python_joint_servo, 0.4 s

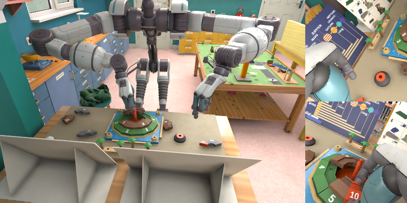R joints 110 48 -102 133 29 -66 99, 592 -21 80, 4 25 -97, 99 11 7, 20, tips 22 29 153, 23 84 155, 9 56 79. L joints 119 72 -95 113 84 -47 5, 696 309 165, 0 -1 -100, -80 60 0, 40, tips 21 -17 153, 22 -99 155, 9 -54 92. Torso joints 397. Base. Camera 1430 183 648, -85 -10 -52, -12 99 0
right.servo_j([1.913, 0.831, -1.785, 2.321, 0.497, -1.149, 1.720])
right.gripper.move(0.020)
right.move_thumb(0.022, 0.029, 0.153)
right.move_index(0.023, 0.084, 0.155)
right.move_middle(0.009, 0.056, 0.079)
left.servo_j([2.072, 1.261, -1.655, 1.969, 1.469, -0.825, 0.092])
left.gripper.move(0.040)
left.move_thumb(0.021, -0.017, 0.153)
left.move_index(0.022, -0.099, 0.155)
left.move_middle(0.009, -0.054, 0.092)
torso.move(0.397)
base.move(0.000, 0.000, 0.000)

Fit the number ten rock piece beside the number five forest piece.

right.servo_j([1.912, 0.832, -1.786, 2.322, 0.495, -1.149, 1.719])
right.gripper.move(0.006)
right.move_thumb(0.023, 0.035, 0.152)
right.move_index(0.024, 0.078, 0.154)
right.move_middle(0.009, 0.056, 0.080)
left.servo_j([2.073, 1.266, -1.652, 1.973, 1.445, -0.837, 0.137])
left.move_thumb(0.022, -0.017, 0.153)
